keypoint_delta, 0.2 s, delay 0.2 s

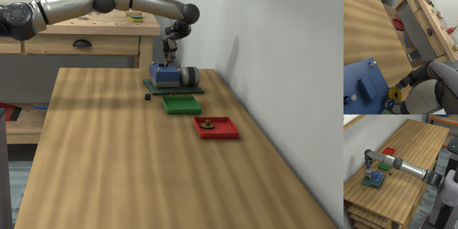R 11 452 1841, 0 100 0, -53 0 85, 11, tips 12 24 105, 12 56 106, 5 38 53, -8 36 48. Base. Camera 549, 1 34 94, 100 -4 0

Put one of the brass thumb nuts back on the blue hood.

R500504499494501510505501492t501510498i501490498m500500500r500500500 B500500500
